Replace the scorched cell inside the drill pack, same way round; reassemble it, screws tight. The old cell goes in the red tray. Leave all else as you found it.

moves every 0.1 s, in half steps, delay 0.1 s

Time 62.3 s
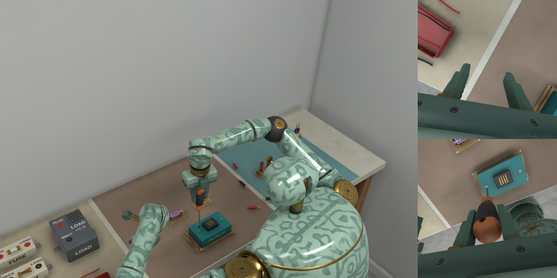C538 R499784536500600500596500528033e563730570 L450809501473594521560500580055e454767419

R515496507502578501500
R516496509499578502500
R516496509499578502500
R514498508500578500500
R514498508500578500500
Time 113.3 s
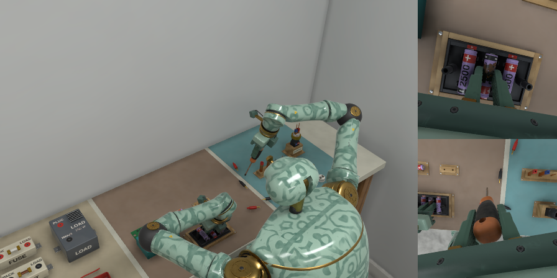C538 R552774588480596520561497579033e633731593 L509836544480594527581500559017e464774484

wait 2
L501496498
L499488497
L496472498
L494456495
L485436489
L473426481
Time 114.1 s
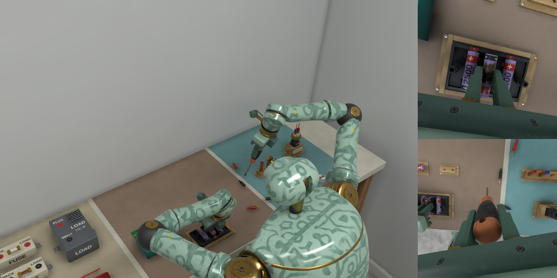C538 R552774588480596520561497579033e633731593 L508829543480594527581500559017e462768482

L459430470500498500500
L443446461500496500500
L423470448500492500500
L405488438500488500500
L399498432499486502500
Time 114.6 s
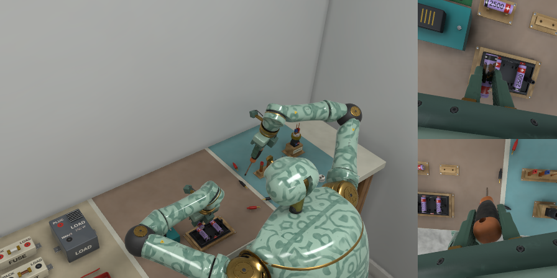C538 R552774588480596520561497579033e633731593 L492815532479594527578500562017e454762460

L400500431499486502500
L400498431499486502500
L397498432499486502500
L397498432500486500500
L397500432500486500500
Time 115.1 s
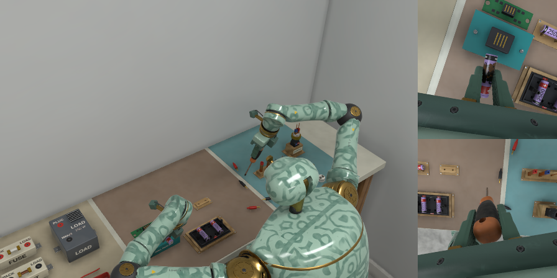C538 R552774588480596520561497579033e633731593 L464815513476594524570500572017e452764429

L397498432499486502500
L400498431499486502500
L400498431499486502500
L400498431499486502500
L401500433499488502500
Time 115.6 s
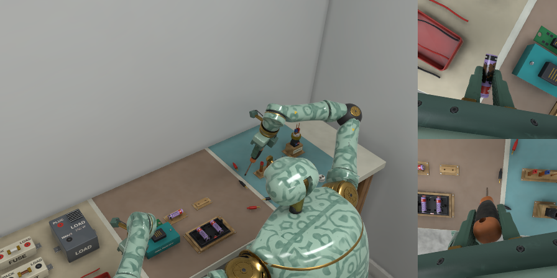C538 R552774588480596520561497579033e633731593 L435815494473594521560500580017e458766409

L405504438499488502500
L421514447500490500500
L439524459
L460524473499498502500
L477520483
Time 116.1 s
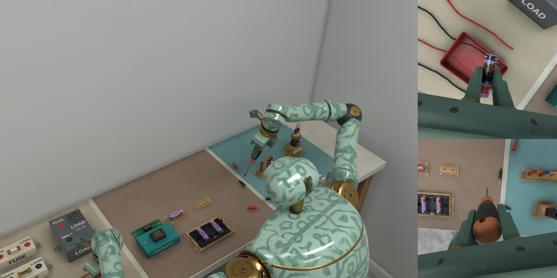C538 R552774588480596520561497579033e633731593 L414819480472594518553500585017e461768404

L490510493
hold
hold
hold
L503508499
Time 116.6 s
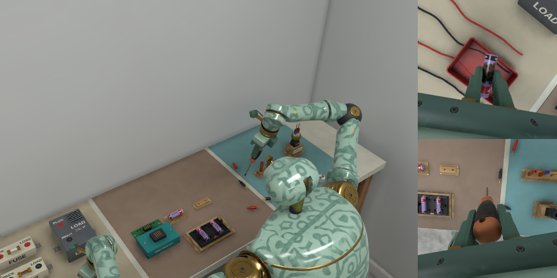C538 R552774588480596520561497579033e633731593 L412821478471594518553500585017e461768404

L502520496
L503534493
L503546493
L502550495
L502546496
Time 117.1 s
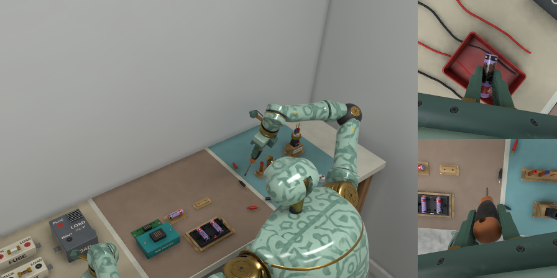C538 R552774588480596520561497579033e633731593 L412831477471594518553500585017e461770403

L503536499
L503526499
L501516498e499498502
L500508500500500500510e499496502
L500502500e500498500
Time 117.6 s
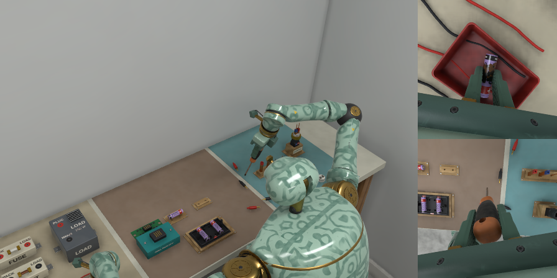C538 R552774588480596520561497579033e633731593 L412838477471594518553500585027e461771404

Le501500498
hold
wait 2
L500484500
L500466500
L500442500
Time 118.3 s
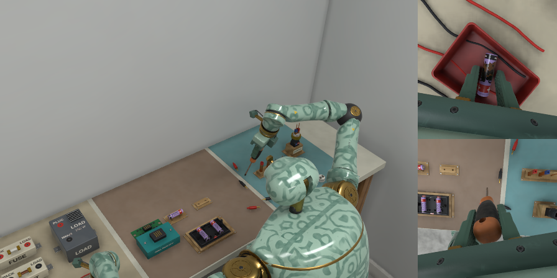C538 R552774588480596520561497579033e633731593 L412836477471594518553500585027e461770404

L504424502500500500509
L511420514501494498500
L524432530503488497500
L541460556504478495500
L559484579508470493500e474488552
